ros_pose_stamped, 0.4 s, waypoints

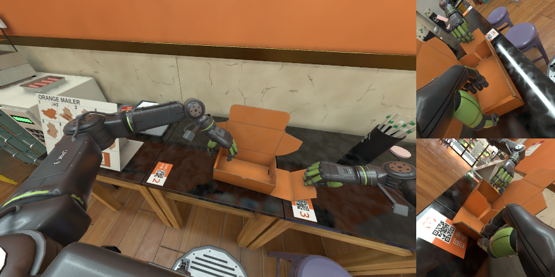R 447 -296 54, 9 41 -91, 3 91 42, 0, tips 15 38 124, 21 50 126, 6 50 124, -13 48 122, -28 49 109. L 456 51 109, 0 0 -100, 3 100 0, 56, tips 15 -12 124, 21 -82 125, 4 -83 125, -13 -82 122, -28 -85 109. Base. Camera 102 18 550, 70 17 -70, 23 -97 0
right_pose: {position: {x: 0.4467, y: -0.2960, z: 0.0538}, orientation: {x: 0.022, y: 0.976, z: 0.213, w: 0.041}}
right_gripper: {position: 0.0000}
right_thumb: {thumb_x: 0.0150, thumb_y: 0.0377, thumb_z: 0.1239}
right_index: {index_x: 0.0205, index_y: 0.0504, index_z: 0.1256}
right_middle: {middle_x: 0.0056, middle_y: 0.0499, middle_z: 0.1236}
right_ring: {ring_x: -0.0131, ring_y: 0.0483, ring_z: 0.1216}
right_little: {little_x: -0.0278, little_y: 0.0492, little_z: 0.1092}
left_pose: {position: {x: 0.4556, y: 0.0514, z: 0.1091}, orientation: {x: 0.016, y: 1.000, z: 0.001, w: 0.000}}
left_gripper: {position: 0.0556}
left_thumb: {thumb_x: 0.0155, thumb_y: -0.0116, thumb_z: 0.1238}
left_index: {index_x: 0.0206, index_y: -0.0818, index_z: 0.1251}
left_middle: {middle_x: 0.0041, middle_y: -0.0826, middle_z: 0.1249}
left_ring: {ring_x: -0.0128, ring_y: -0.0823, ring_z: 0.1220}
left_little: {little_x: -0.0279, little_y: -0.0845, little_z: 0.1089}
base: {forward: 0.0000, left: 0.0000, turn_left: 0.000}

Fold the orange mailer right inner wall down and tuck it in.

right_pose: {position: {x: 0.4468, y: -0.2960, z: 0.0531}, orientation: {x: 0.023, y: 0.976, z: 0.211, w: 0.041}}
right_thumb: {thumb_x: 0.0180, thumb_y: 0.0728, thumb_z: 0.1059}
right_index: {index_x: 0.0188, index_y: 0.0271, index_z: 0.1135}
right_middle: {middle_x: 0.0046, middle_y: 0.0416, middle_z: 0.1191}
right_ring: {ring_x: -0.0111, ring_y: 0.0419, ring_z: 0.1189}
right_little: {little_x: -0.0278, little_y: 0.0491, little_z: 0.1092}
left_pose: {position: {x: 0.4703, y: 0.0457, z: 0.0566}, orientation: {x: 0.038, y: 0.999, z: 0.001, w: 0.000}}
left_gripper: {position: 0.0553}
left_thumb: {thumb_x: 0.0154, thumb_y: -0.0117, thumb_z: 0.1238}
left_middle: {middle_x: 0.0041, middle_y: -0.0821, middle_z: 0.1254}
left_ring: {ring_x: -0.0128, ring_y: -0.0824, ring_z: 0.1220}
left_little: {little_x: -0.0279, little_y: -0.0847, little_z: 0.1089}
base: {forward: 0.0000, left: 0.0001, turn_left: 0.000}
